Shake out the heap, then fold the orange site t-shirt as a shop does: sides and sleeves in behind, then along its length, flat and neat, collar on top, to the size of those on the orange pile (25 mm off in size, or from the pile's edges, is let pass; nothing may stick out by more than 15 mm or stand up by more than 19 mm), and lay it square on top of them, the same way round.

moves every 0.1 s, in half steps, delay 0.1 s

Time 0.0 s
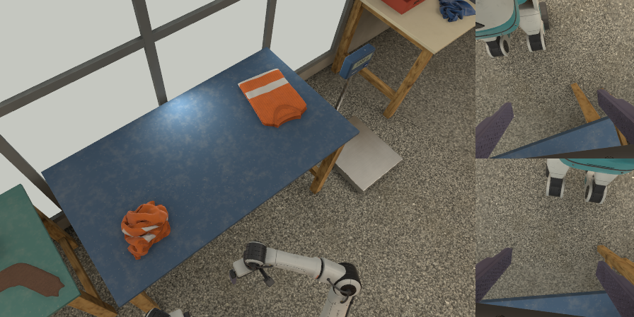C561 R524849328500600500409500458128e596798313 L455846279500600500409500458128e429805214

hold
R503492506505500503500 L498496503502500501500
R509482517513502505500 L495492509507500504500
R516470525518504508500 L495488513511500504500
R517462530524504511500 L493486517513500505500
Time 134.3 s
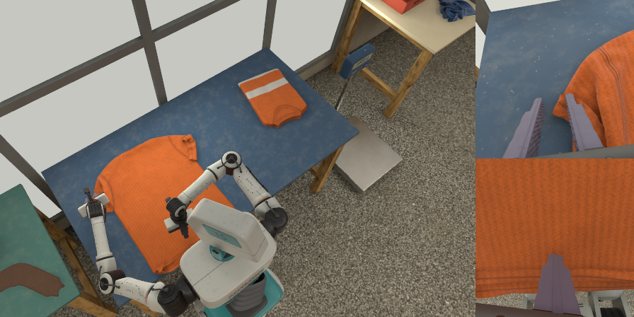C561 R454915383507599487589500545000e505848443 L336920431460574554580500560033e389884326

L498512499
L498516499
L500502500500500500500
hold
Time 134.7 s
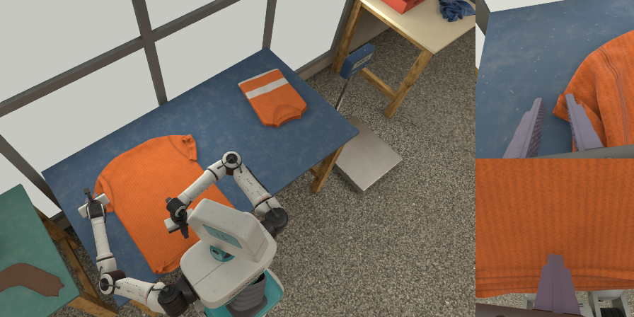C561 R454915383507599487589500545000e505848443 L336920431460574555580499560033e389884326

hold
hold
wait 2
L498502499497498501500
L498504499
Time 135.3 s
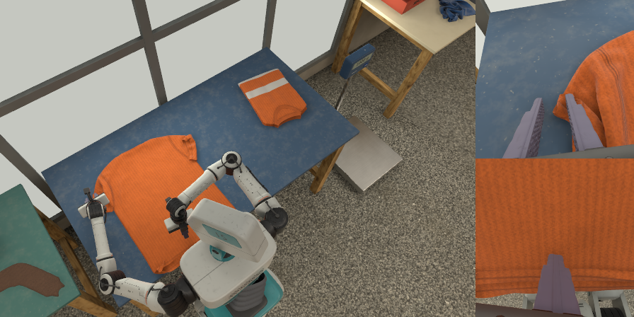C561 R454915383507599487589500545000e505848443 L336920432460574554580500560033e389884326

hold
hold
L500506500498500499494
hold
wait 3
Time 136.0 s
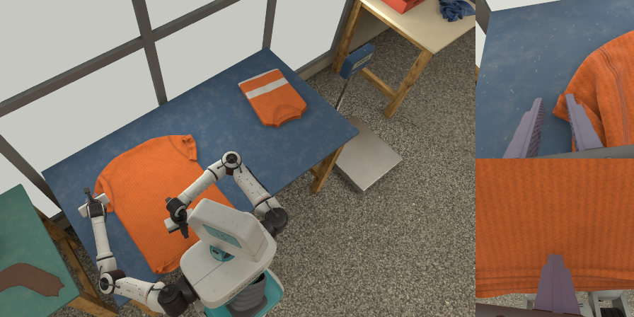C561 R454915383507599487589500545000e505848443 L336920432460574554580500560030e389884326

L499506497
L499506497500500500494
hold
L498506499498500499495
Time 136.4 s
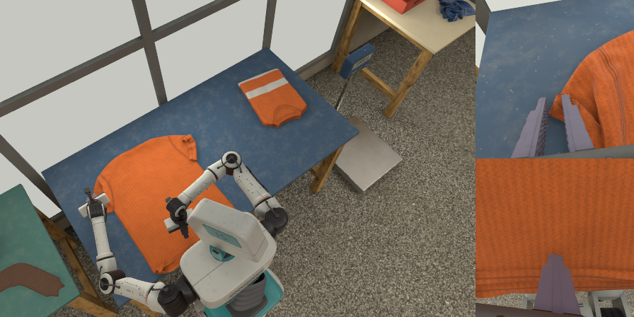C561 R454915383507599487589500545000e505848443 L336920432460574554580499560022e389884326

hold
L498506499497500501494
hold
L499508497498500499497
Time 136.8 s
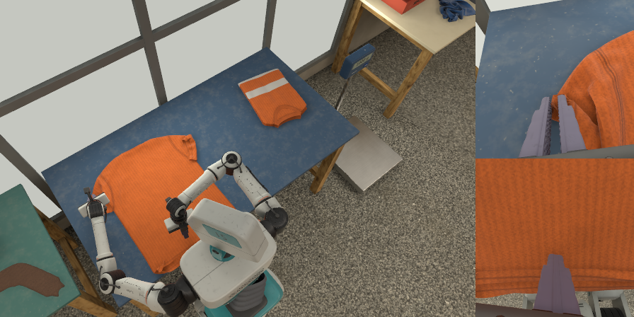C561 R454915383507599487589500545000e505848443 L336920432460574554580500560011e389884326

hold
L497506496498500499497
hold
hold
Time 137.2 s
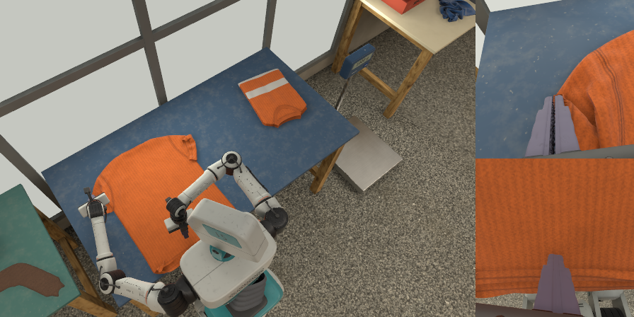C561 R454915383507599487589500545000e505848443 L336920432460574554580499560003e389884326

hold
hold
L498506499499498502490
hold
L499506497498500499500
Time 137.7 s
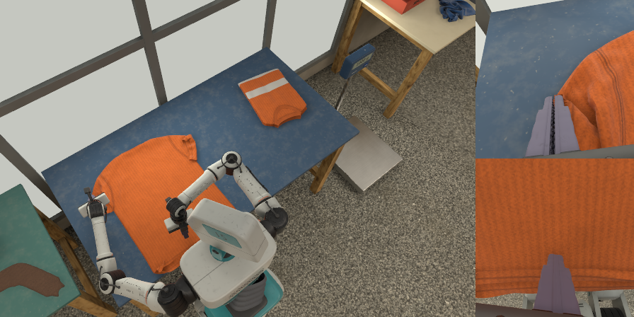C561 R454915383507599487589500545000e505848443 L336920432459574554580500561002e389884326

hold
hold
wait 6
R500504500 L499504497
R500510500 L497502496
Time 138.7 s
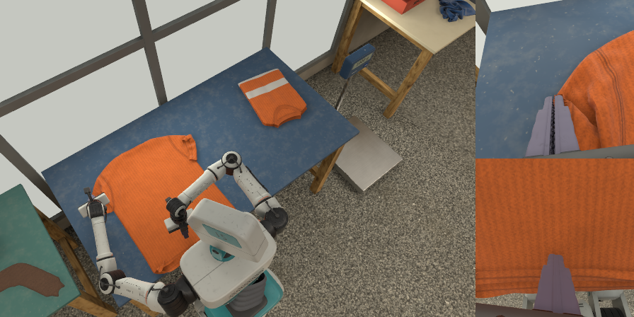C561 R454915383507599487589500545000e505848443 L336920432459574554580500560002e389884326

R498514499
R498514499 L497500496
R499514497 L496498495
R502514497 L495496497
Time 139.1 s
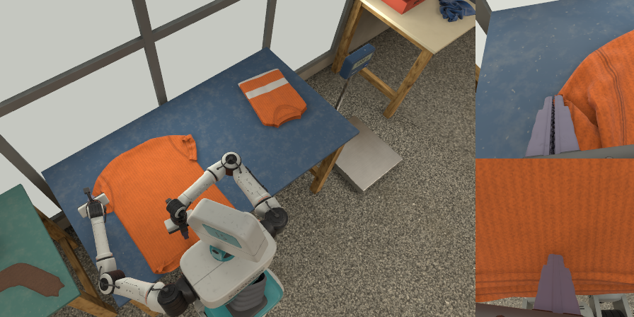C561 R454918383507599487589500545000e505850443 L335920431460574553580500560002e389884326

R503514495 L497496498
R502514497 L497496496
R500510496 L496496495
R501506494 L496496495
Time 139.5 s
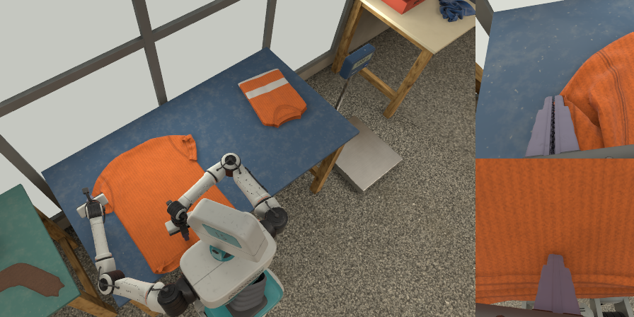C561 R455921382507599487589500545000e504851443 L335919430460574553580500560002e388883325

R503502490 L496496495
R504502489500502500500 L496498495
R504500489500504500500 L496498495
R505500487498504499500 L496498495498502499500
